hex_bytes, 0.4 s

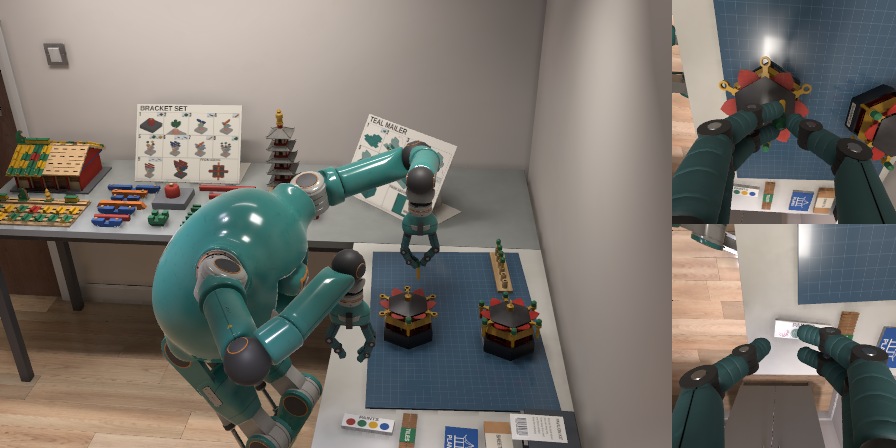R -2 1086 1303, 0 100 -1, 100 0 -6, 24, tips 0 -21 145, 12 20 146, -12 20 147. L 182 1046 1616, 1 100 0, 100 -1 -7, 3, tips 0 10 145, 12 -9 146, -12 -11 146. Base. Camera 2008, -2 50 87, 100 3 0

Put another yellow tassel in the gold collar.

800800800800800800CFA80080080080080080080080080052446487C800800800FFF800800800800800800800800800800800800
